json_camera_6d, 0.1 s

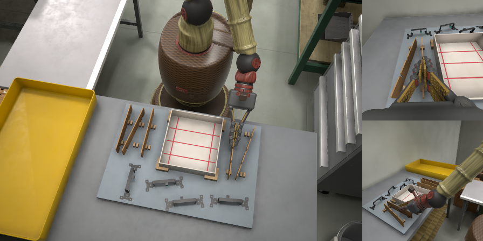R 188 72 1150, -15 98 15, -98 -17 8, 2. Base. Camera 1935, 0 -47 -88
{"arm": {"position": [0.188, 0.072, 1.150], "rotation": [-0.107, 0.133, -0.985, -0.982, -0.167, 0.084], "gripper": 0.002}, "base": [0.000, 0.000, 0.000]}

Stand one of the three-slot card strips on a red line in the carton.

{"arm": {"position": [0.188, 0.065, 1.137], "rotation": [-0.108, 0.133, -0.985, -0.982, -0.166, 0.086], "gripper": 0.000}, "base": [0.000, 0.000, 0.000]}
